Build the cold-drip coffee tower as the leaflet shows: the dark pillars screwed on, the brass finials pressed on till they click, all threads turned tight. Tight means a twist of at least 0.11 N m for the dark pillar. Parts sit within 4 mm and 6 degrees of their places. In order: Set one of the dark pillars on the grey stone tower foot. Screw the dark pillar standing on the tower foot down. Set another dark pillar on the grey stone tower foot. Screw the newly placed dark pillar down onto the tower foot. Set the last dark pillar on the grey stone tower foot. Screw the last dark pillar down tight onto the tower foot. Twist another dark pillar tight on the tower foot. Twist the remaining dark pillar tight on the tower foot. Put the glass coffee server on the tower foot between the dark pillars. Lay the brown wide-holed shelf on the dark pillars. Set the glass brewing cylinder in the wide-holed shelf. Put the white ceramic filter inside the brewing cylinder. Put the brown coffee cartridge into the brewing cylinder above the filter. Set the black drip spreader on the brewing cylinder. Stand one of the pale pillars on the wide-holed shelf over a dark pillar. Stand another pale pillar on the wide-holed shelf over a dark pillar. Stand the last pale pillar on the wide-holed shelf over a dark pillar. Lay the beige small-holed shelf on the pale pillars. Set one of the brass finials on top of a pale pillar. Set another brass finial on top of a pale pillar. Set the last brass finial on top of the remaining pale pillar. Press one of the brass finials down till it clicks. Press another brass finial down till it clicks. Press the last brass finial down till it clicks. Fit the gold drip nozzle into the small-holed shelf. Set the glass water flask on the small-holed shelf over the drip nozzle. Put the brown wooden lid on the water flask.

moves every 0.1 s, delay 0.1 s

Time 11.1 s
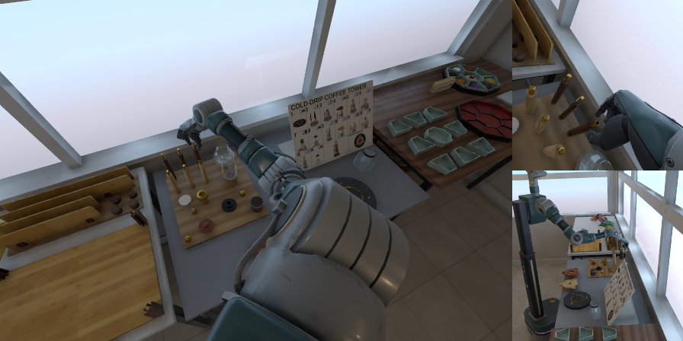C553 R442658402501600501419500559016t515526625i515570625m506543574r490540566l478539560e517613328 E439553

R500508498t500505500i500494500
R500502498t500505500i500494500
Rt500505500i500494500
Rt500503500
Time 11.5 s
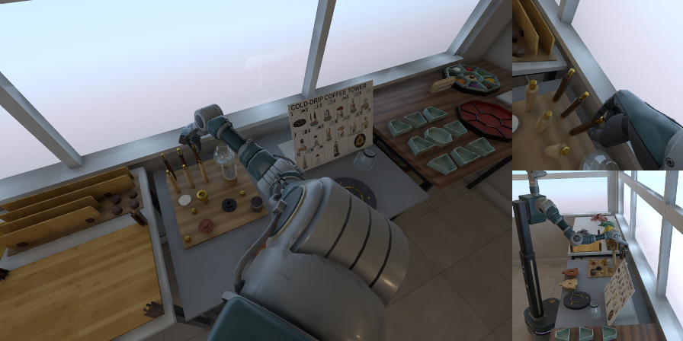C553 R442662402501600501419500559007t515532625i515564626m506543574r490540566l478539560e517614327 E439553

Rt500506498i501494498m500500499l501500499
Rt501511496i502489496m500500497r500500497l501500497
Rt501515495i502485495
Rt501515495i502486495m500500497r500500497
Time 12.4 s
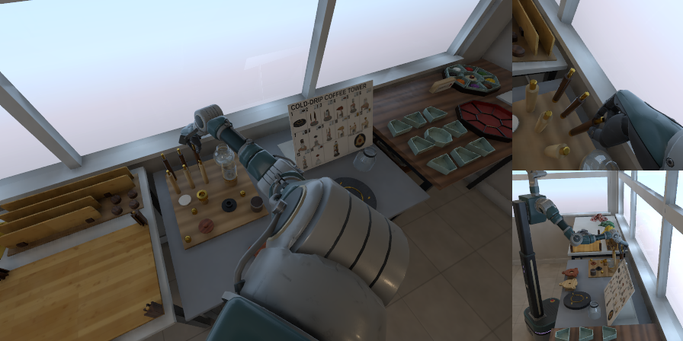C553 R442662402501600501419500559005t515533624i515562625m506544569r490540561l479540555e517614326 E439553

R501490499m500500497r500501497l500500498
R501480499
R502466498500502500500m500500497l500501499
R505455497500503499500
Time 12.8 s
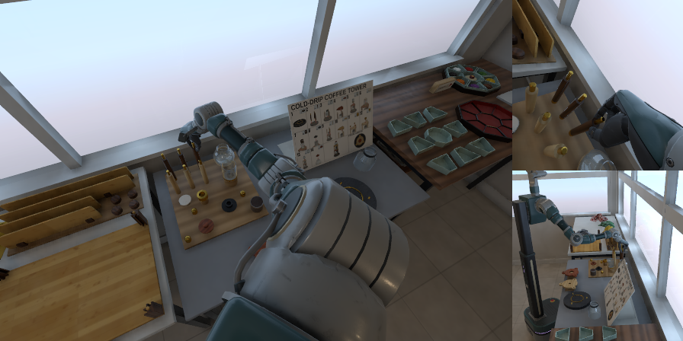C553 R442658402501600501419500559005t515533624i515562625m506544565r490541558l479540552e517613327 E439553

R511448496500504499500m500501498r500501499l500501499
R518448495500505500500
R529454492500506500500
R538461490499506500500r499501499l500501499e528496499
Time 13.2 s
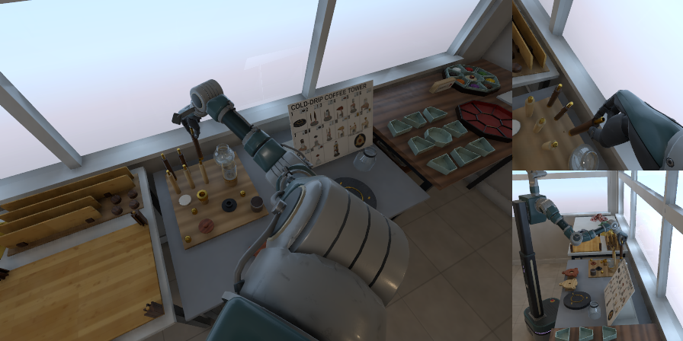C553 R446638401501600502423500564005t515533624i515562625m506545563r490541557l478541551e523610330 E439553

R546470489499506500500e532499495
R550478489500507500500e535501490
R554486488500507499500e537503485
R555491487499507499500
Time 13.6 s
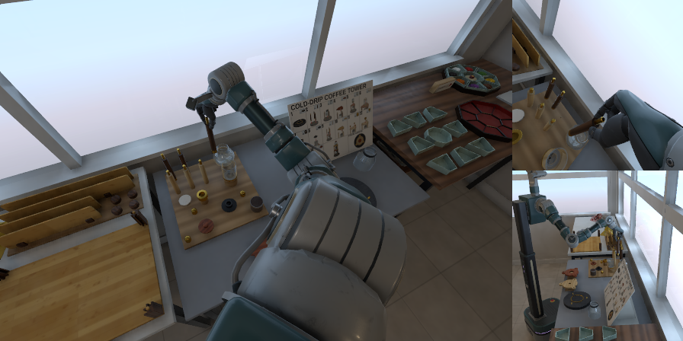C553 R464625397501600502430499571005t515533624i515562625m506545563r490542556l478542551e537610328 E439553

R555496487499507500500
R555498487499507500500
R556500487500507499500
R556502487500508499500
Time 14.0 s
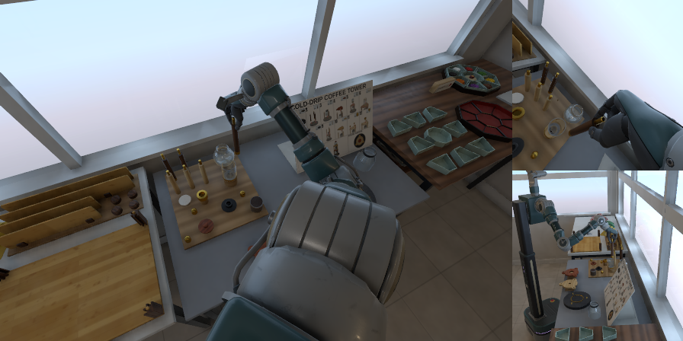C553 R486622392500600501437499578005t515533624i515562625m506545563r490542556l478542551e550613318 E439553

R556504487500508500500
R556505487499508500500
R556506486499508499500
R555507487500508499500
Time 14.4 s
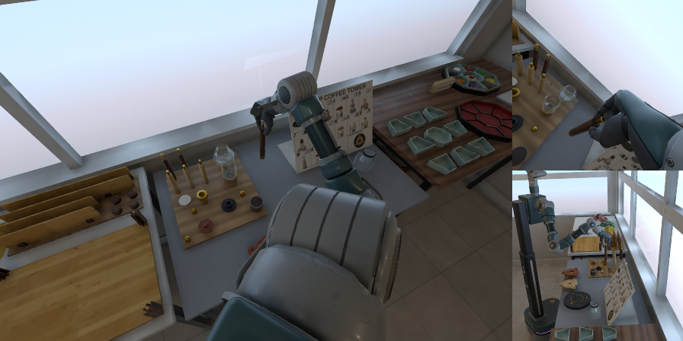C553 R510623387500600501446499584005t515533624i515562625m506545563r490542556l478542551e560616305 E439553

R554508487500508499500
R554508487500508500500
R554508487500507500500
R553509487500507499500
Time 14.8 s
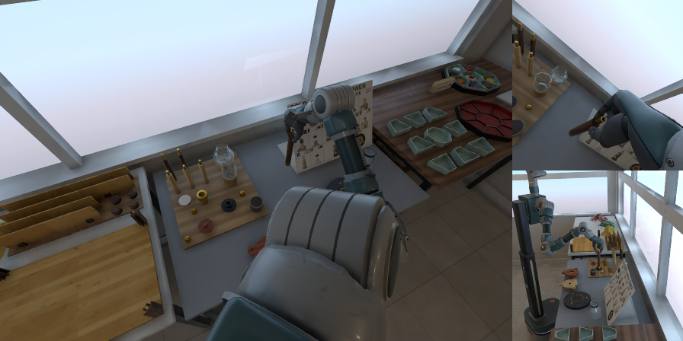C553 R533626382501600501457499590005t515533624i515562625m506545563r490542556l478542551e566618291 E439553

R553509488500508499500
R552510488500508500500e506501479
R552511487500507500500e505500481
R552511487500507499500
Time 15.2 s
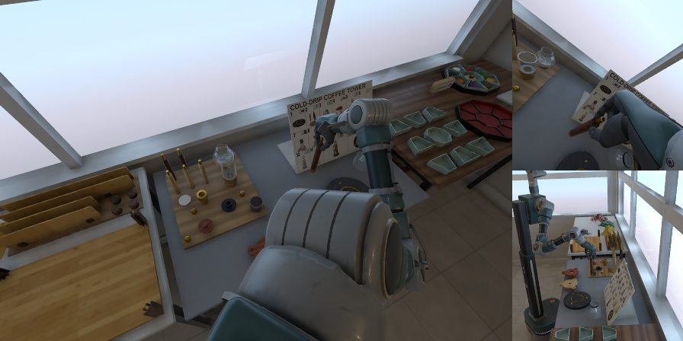C553 R555630377501600501467499594005t515533624i515562625m506545563r490542556l478542551e569618280 E439553

R552510487500507499500
R552511488500507500500
R552512488500507500500
R552514488500507499500
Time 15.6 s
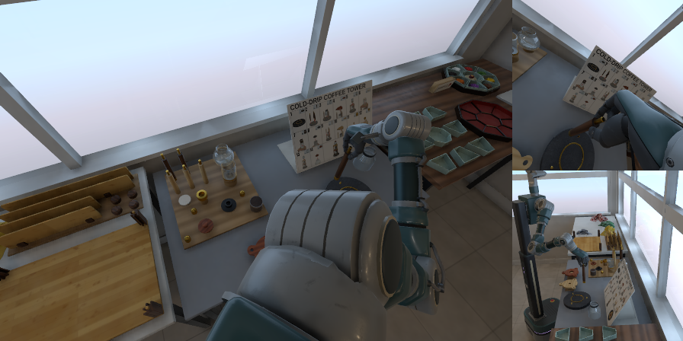C553 R578635372501600501476499597005t515533624i515562625m506545563r490542556l478542551e572617273 E439553

R551515488500506499500
R549516488500505500500
R546519489500505500500
R539522491500505499500e502498504
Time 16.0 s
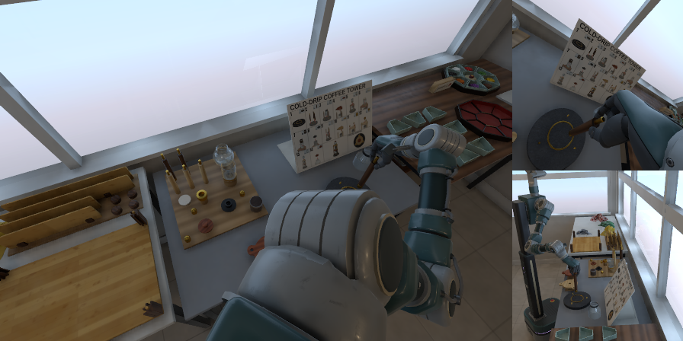C553 R600642367501600500485500599005t515533624i515562625m506545563r490542556l478542551e575614269 E439553

R524522493
R509519497
R501511499
hold
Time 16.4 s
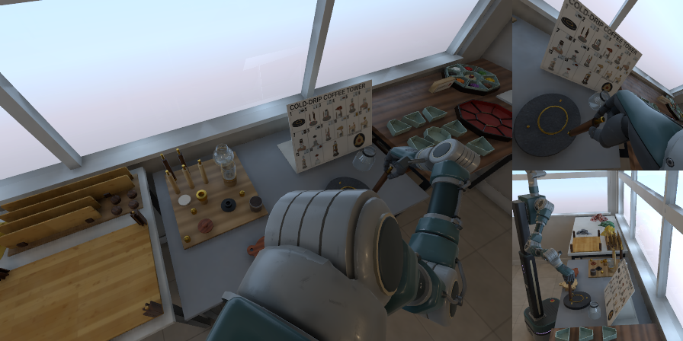C553 R612651364501600500489500599005t515533624i515562625m506545563r490542556l478542551e575614270 E439553

hold
hold
hold
R498499500
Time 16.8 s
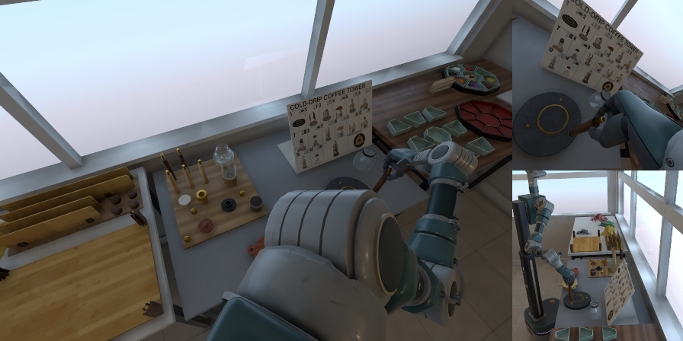C553 R612652364501600500489500599005t515533624i515562625m506545563r490542556l478542551e575614270 E439553

R497499501
hold
R497499500
hold
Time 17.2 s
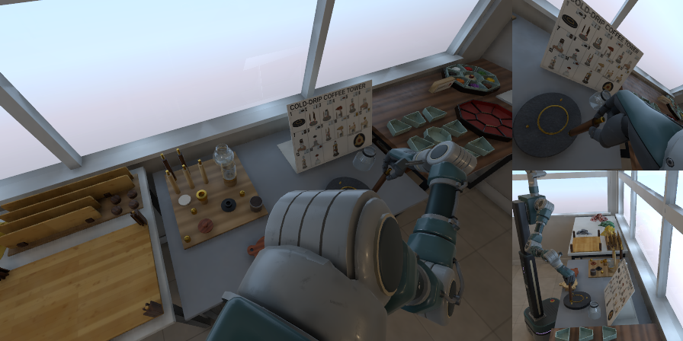C553 R612652364501600500489500599005t515533624i515562625m506545563r490542556l478542551e575614270 E439553

hold
hold
hold
hold
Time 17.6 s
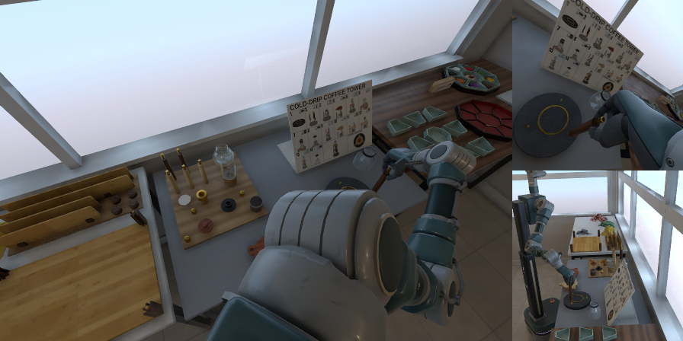C553 R611652364501600500489500599005t515533624i515562625m506545563r490542556l478542551e575615270 E439553

R499502499501500500500
R499504499
R499504498502500501500
R499502498
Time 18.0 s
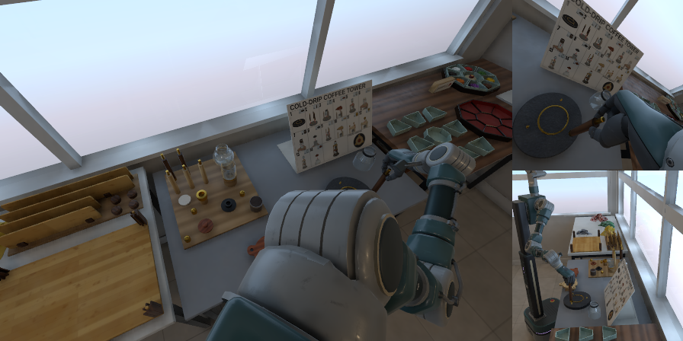C553 R612653364501600501489499599005t515533624i515562625m506545563r490542556l478542551e574615270 E439553

hold
hold
hold
hold
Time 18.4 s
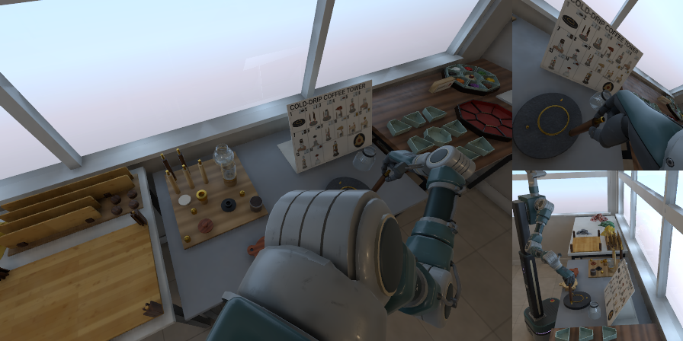C553 R612654364500600502489498599005t515533624i515562625m506545563r490542556l478542551e574615269 E439553

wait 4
R498500500
hold
R498501500
hold
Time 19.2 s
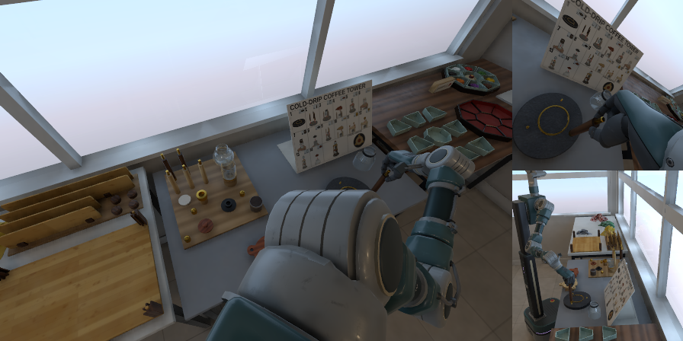C553 R612654364500600502489498599005t515533624i515562625m506545563r490542556l478542551e574616269 E439553

R498501500
R498503500
R499505499
R499505499
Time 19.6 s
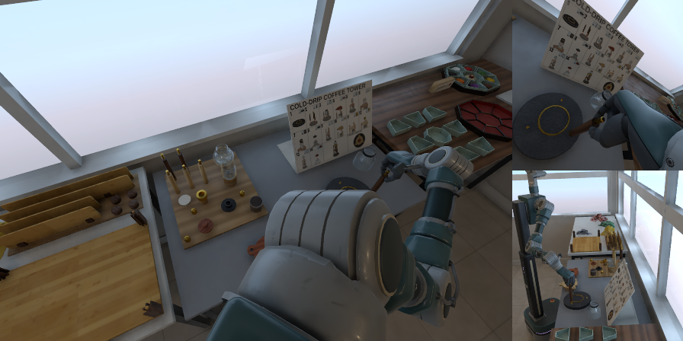C553 R611655364500600502489498599005t515533624i515562625m506545563r490542556l478542551e573616270 E439553

R498504499
R498504500
R498503500
R499499499
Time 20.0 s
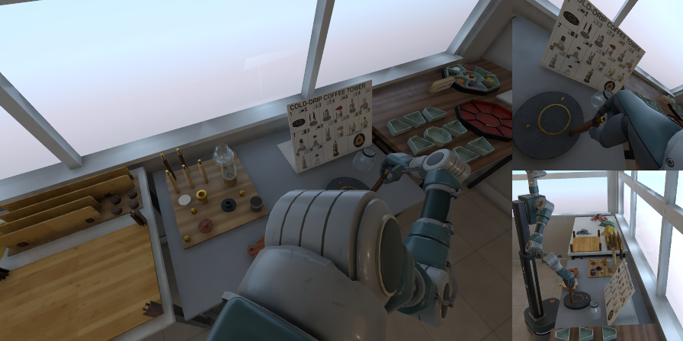C553 R612657364500600502489498599005t515533624i515562625m506545563r490542556l478542551e573616270 E439553

Rt502514496r500501500
R499499500
hold
hold
hold
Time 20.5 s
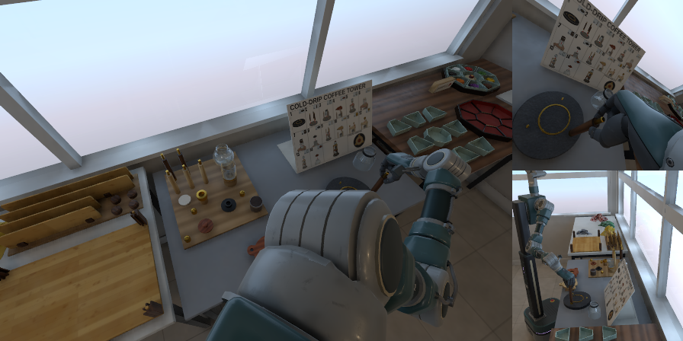C553 R612657364500600502489498599006t515533624i515562625m506545563r490543556l478542550e573616270 E439553

Ri502487496m500500501
Rt500501499i500499499m500500502r500499501l500500501
Rt500495500i500505500m500500503r500499502l500499502
Rt496496500i503504500r500499503
Rt491499500i508501500m500500502l501499502
Rt487504500i512496500m500500502r500500502l501500502
Rt488506500i511494500r500500502
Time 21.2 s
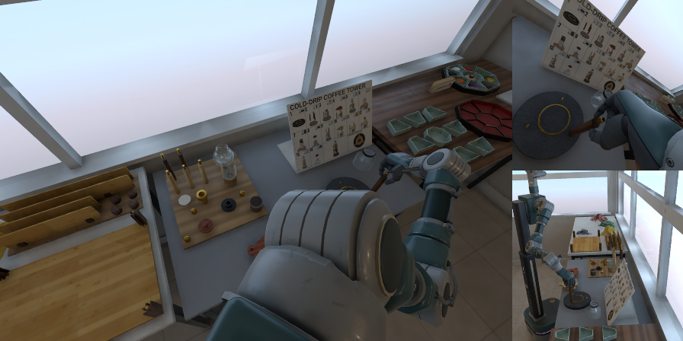C553 R612657364500600502489498599011t511529624i518566625m506545566r490542559l478541553e573616270 E439553

Rt495508500i505493500m500500502
Rt504511499i498490498l500500501
Rt511514498i494486496r500500501
Rt514510499
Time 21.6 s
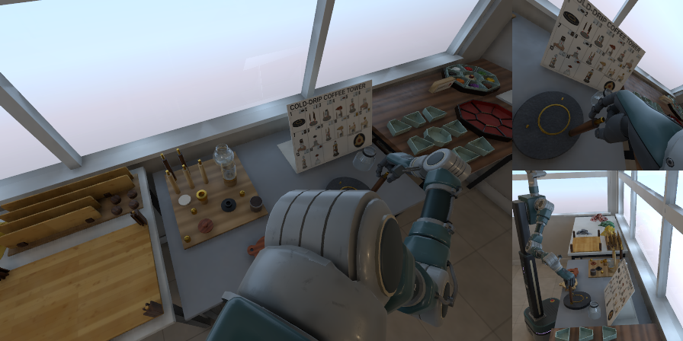C553 R612657364500600502489498599000t503539624i527558625m506545568r490542560l478541554e573616270 E439553

Rm500500501
Rt513509498i495490496
R498500499t512510497i494489495
Rt513511496i494488495r500500501
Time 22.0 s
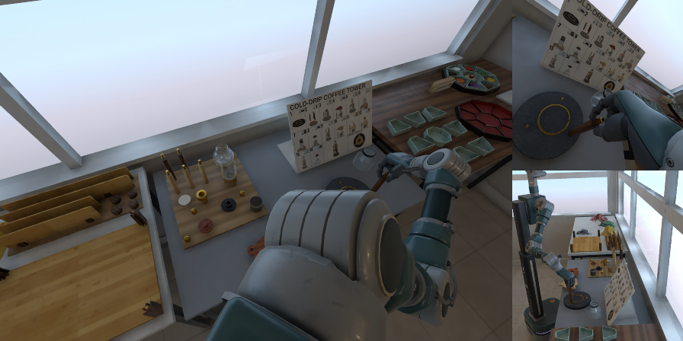C553 R612657364500600502489498599000t506538625i526558625m506545569r490542561l478541555e573616270 E439553

Rt513512495i495487494l501500501
Rt512513495i496486495
Rt511515494i496486494
Ri498485495
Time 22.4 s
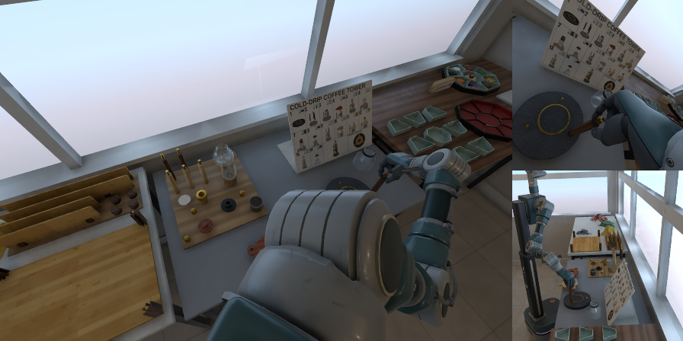C553 R612657364500600502489498599004t510534625i520561625m506545569r490542562l478541555e573616270 E439553

Rt505500500i498501500
Rt503497500i500503500
Rt502495500i499505500
Rt500496500i501503500
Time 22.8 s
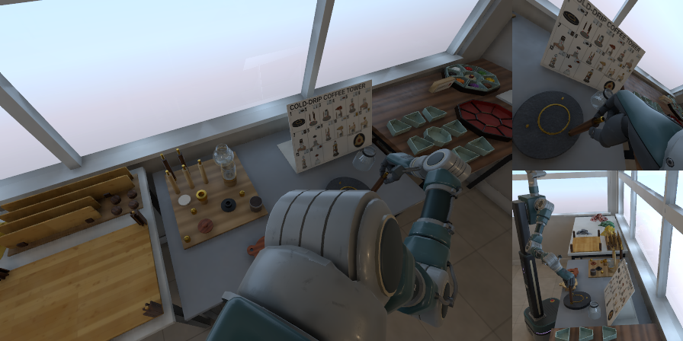C553 R612657364500600502489498599008t516531625i515564626m506545569r490542562l479541556e573616270 E439553

Rt493498500i505501500
Rt488503500i511498500
Rt486506500i513494500
Rt491508499i509493499
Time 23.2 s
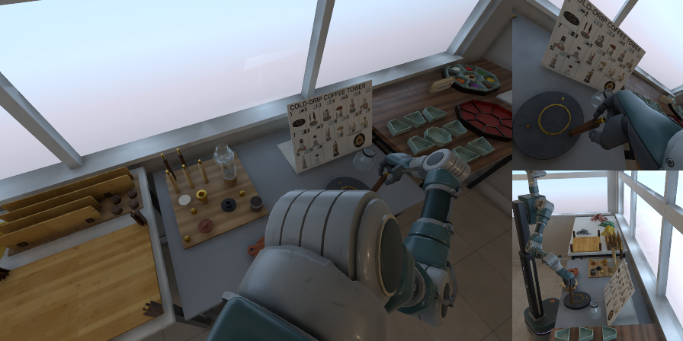C553 R612657364500600502489498599011t510529625i520566626m506545569r490542562l479541556e573616270 E439553

Rt500510499i501490498
Rt509513498i495487496
Rt512514498i493486496
Rt512509499i494490497
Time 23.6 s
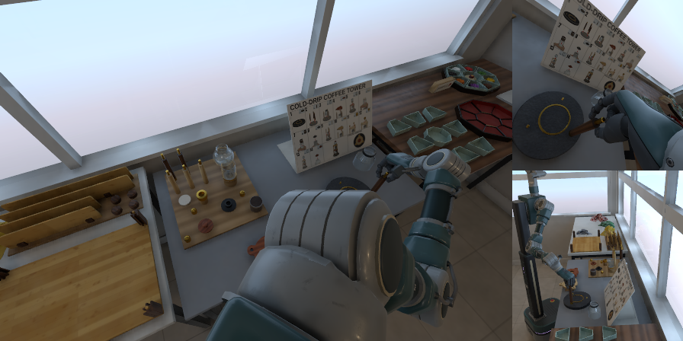C553 R612657364500600502489498599000t504538624i527557625m506545569r490542562l479541556e573616270 E439553

Rt512509498
Rt512510497
Rt512511496i495489495
Rt512513496i495488495
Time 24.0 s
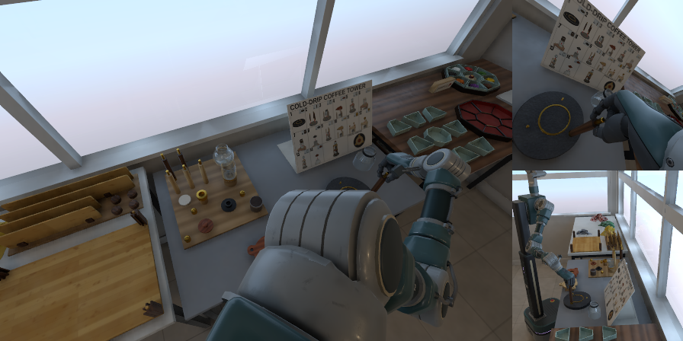C553 R612657364500600502489498599001t507536625i524559626m506545569r490542562l479541556e573616270 E439553

Rt512514495i495487494
hold
Rt510516494i498485495
hold
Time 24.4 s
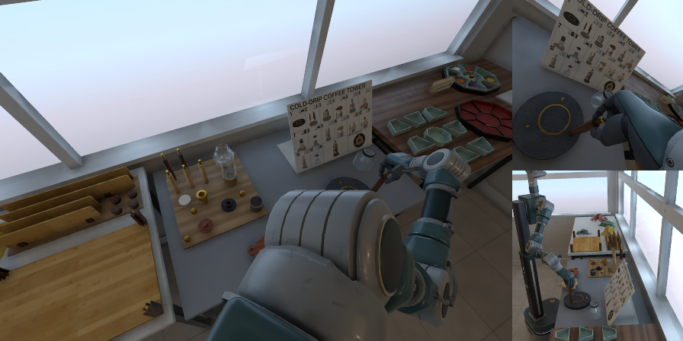C553 R612657364500600502489498599005t512533625i518562625m506545569r490542562l479541556e573616270 E439553

Rt503499499i498502500
Rt501496500i499504500
Rt500495500i499505500
Rt496497500i503503500
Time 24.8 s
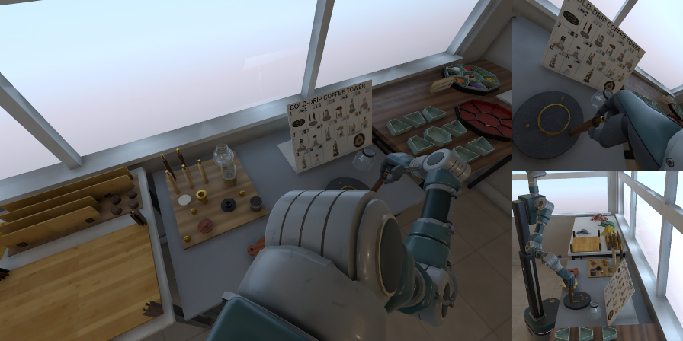C553 R612657364500600502489498599008t516531624i515564626m506545569r490542562l479541556e573616270 E439553

Rt490500500i509500500
Rt486505500i513495500
Rt488507500i512494500
Rt496509500i504492499
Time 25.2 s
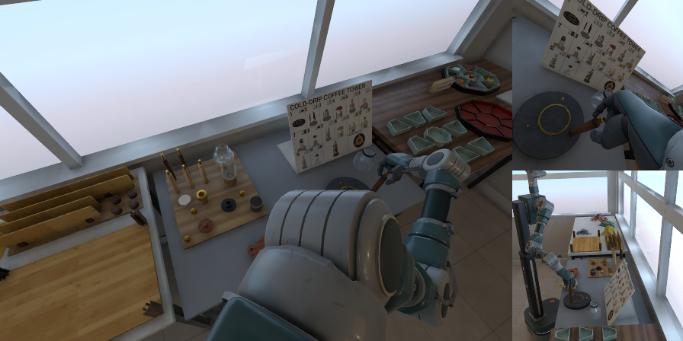C553 R612657364500600502489498599010t507530625i523565626m506545569r490542562l479541556e573616270 E439553

Rt506512499i497488497
Rt511515497i493485495
Rt513509498i494489496
hold
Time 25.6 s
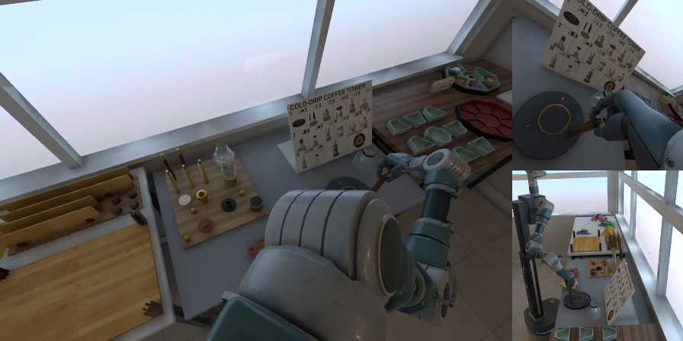C553 R612657364500600502489498599000t504539625i527558625m506545569r490542562l479541556e573616270 E439553

Rt512509498
Rt512511497i496489496
Rt512512496i495488495
Rt512513495i495488495
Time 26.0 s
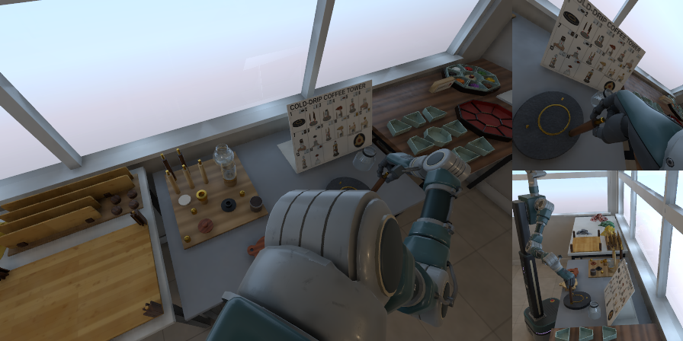C553 R612657364500600502489498599001t507536625i524559625m506545569r490542562l479541556e573616270 E439553

Rt511514494i495487494
Rt510516494
Ri499485495
Rt503500500i498501500
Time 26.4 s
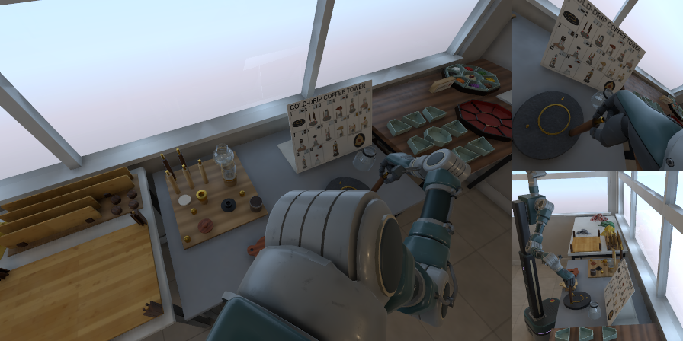C553 R612657364500600502489498599005t514533625i516562625m506545569r490542562l479541556e573616270 E439553

Rt502497499i499503500
Rt502495500i499505500
Rt499497500i501503500
Rt492499500i507501500
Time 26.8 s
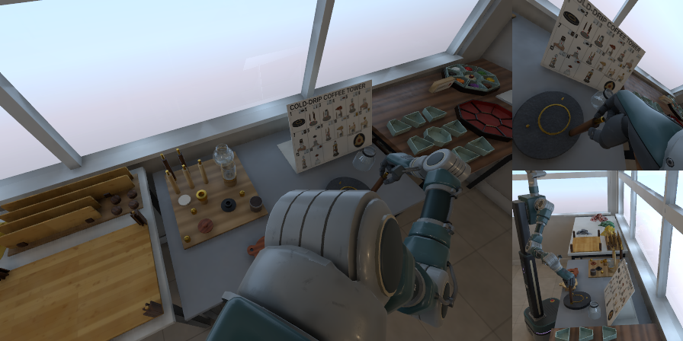C553 R611657364500600502489498599009t516530624i515565625m506545569r490542562l479541556e573616270 E439553

Rt487503500i512497500
Rt486506500i512494500
Rt493508500i507493500
Rt502511499i500490498
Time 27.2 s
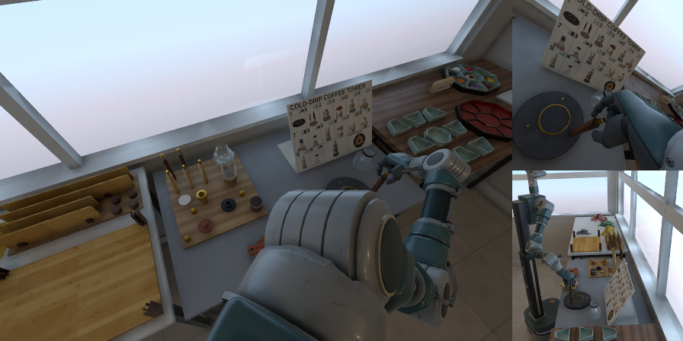C553 R612657364500600502489498599008t504531625i526564626m506545569r490542562l479541556e573616270 E439553

Rt510514498i495486496
Rt511514497i493485495
Rt512509499i494489497
Rt512509498i494490496
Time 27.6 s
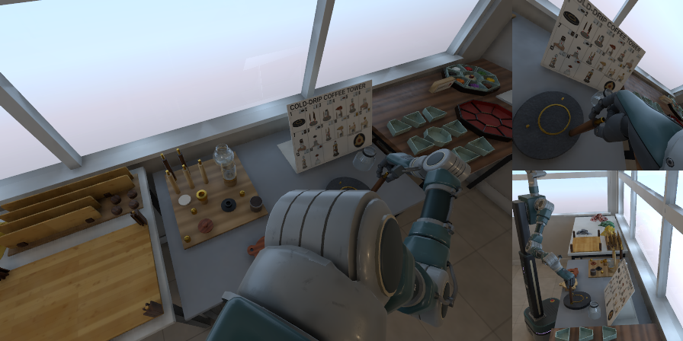C553 R612657364500600502489498599000t504539624i527557625m506545569r490542562l479541556e573616270 E439553

Rt513509497
Rt513511496i495488494
Rt512513495
Rt511514495i496487495
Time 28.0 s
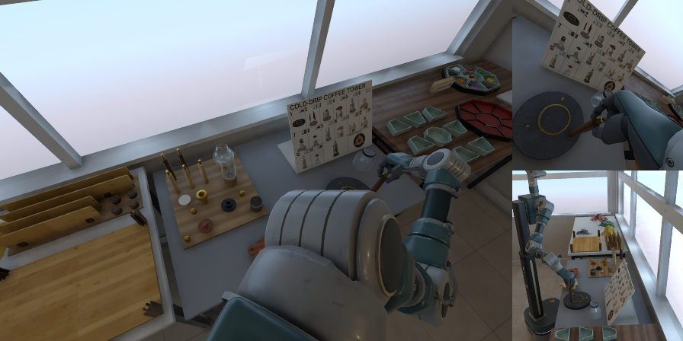C553 R612657364500600502489498599002t508535625i523560626m506545569r490542562l479541556e573616270 E439553

Ri497486495
Rt509516494
Rt508517494
Rt503498500i498502500
